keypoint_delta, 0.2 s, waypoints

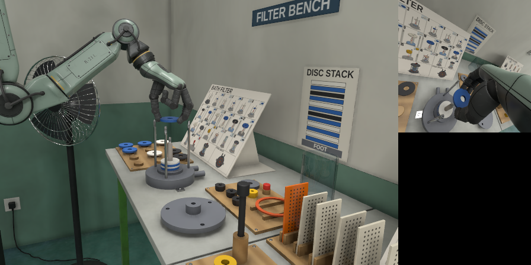R -85 162 884, -1 100 1, 99 1 -13, 48, tips 20 22 148, 31 89 150, 8 89 150, -13 51 67. Base. Camera 353, 0 23 97, 100 -1 0

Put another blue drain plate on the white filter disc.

R499533501517501496488500500t501512498i499493499m500493498r500499500 B500500500
